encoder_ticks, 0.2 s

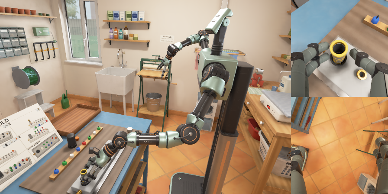R joints 1 119 137 -95 60 -58, 433 -368 364, 41 -15 -90, 32 -90 29, 126, tips 0 -75 146, 12 74 147, -12 74 147. L joints 20 36 66 14 -45 115, 637 608 96, 63 39 -67, 52 -86 -2, 37, tips 0 28 146, 12 -27 147, -12 -27 147. Torso joints 828. Base. Camera 249 1117 745, 19 -90 -39, -97 -22 3
2062,3402,3609,968,2736,1384,126,0,-75,146,12,74,147,-12,74,147,2271,2454,2798,2209,1536,3356,37,0,28,146,12,-27,147,-12,-27,147,828,0,0,2048

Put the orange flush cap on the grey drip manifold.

2065,3397,3611,966,2742,1384,126,0,-75,146,12,74,147,-12,74,147,2226,2478,2878,2215,1498,3393,37,0,28,146,12,-27,147,-12,-27,147,828,0,0,2048
